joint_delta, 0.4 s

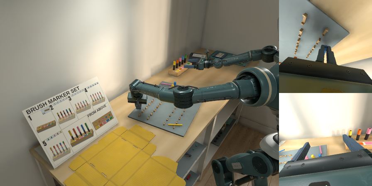R joints 92 -8 -120 53 -31 -15 -35, 662 208 187, 67 72 -18, 74 -68 0, 110. L joints 50 84 -62 59 111 -65 -57, 420 650 49, 34 -15 -93, 42 91 0, 9. Torso joints 354. Base. Camera -577 921 795, 82 -23 -53, -27 -96 0

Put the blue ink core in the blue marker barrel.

L513508511508488478510491 B500500500
